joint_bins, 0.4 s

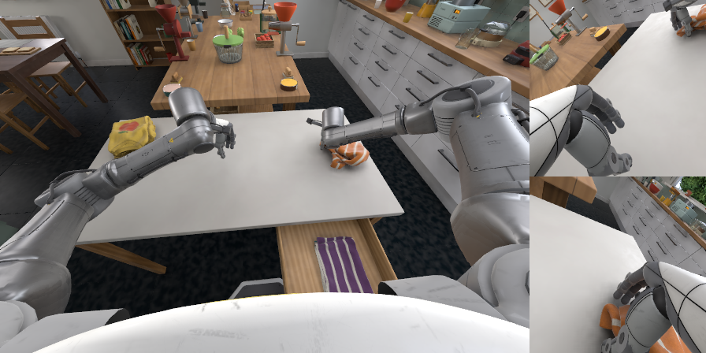R joints 77 53 -111 85 45 -54 115, 763 -357 819, 2 -1 -100, 80 -60 2, 63, tips 12 11 134, 25 90 135, 7 91 135, -11 91 131. L joints 49 39 -47 123 42 -93 54, 597 90 964, -8 3 -100, -93 34 9, 40, tips 14 -23 134, 25 -78 135, 7 -79 135, -11 -79 132. Torso joints 724. Base. Camera 131 -7 1414, 60 -5 -80, -9 -100 0

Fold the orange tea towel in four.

127 129 128 129 126 127 129 138 128 134 128 128 125 127 128 126 127 128 123 128 128 128 128 128 128 128 128 97 128 128 128 128 128 128 128 128 128 128 128 128 128 128 128 128
